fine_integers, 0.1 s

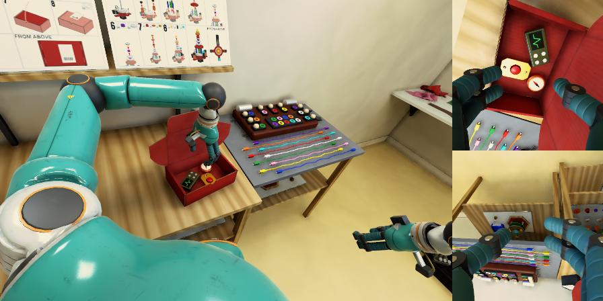R 437 -330 195, 41 21 -89, -68 72 -15, 36, tips 0 -27 145, 12 26 147, -12 26 146. L 487 212 193, 6 9 -99, 29 95 10, 56, tips 0 37 145, 12 -35 146, -12 -35 146. Base. Camera -2 4 701, 72 18 -66, 37 -92 15
43735,-33021,19510,-10258,24553,474,3556,0,-2663,14523,1151,2605,14682,-1152,2601,14618,48699,21235,19345,4535,30620,1545,5570,0,3742,14540,1151,-3534,14618,-1152,-3541,14622,0,0,0

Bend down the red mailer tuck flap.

43730,-33069,19506,-10255,24552,481,3587,0,-2694,14531,1151,2578,14717,-1151,2644,14617,48880,20877,19357,4747,30580,1543,5630,0,3712,14536,1152,-3568,14623,-1152,-3575,14626,91,-173,78
